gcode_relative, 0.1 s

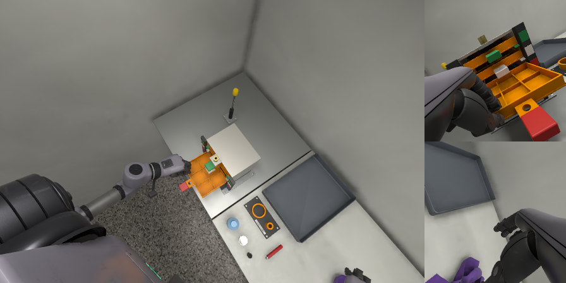R 299 -424 215, -4 -39 -92, 100 6 -7, 96, tips 15 -12 123, 26 105 124, 5 106 125, -16 106 122, -40 102 103. L 274 232 130, 27 -29 -92, -88 32 -35, 0, tips 15 -39 124, 21 -51 126, 5 -50 125, -12 -43 56, -28 -40 50. Base. Head 39 69. Camera 203 35 949, 28 23 -93, 63 -78 0

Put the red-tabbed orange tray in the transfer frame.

T2 G91 G1 X9.2 Y-3.0 Z-0.4 A0.2 B0.1 C0.0 S0.0
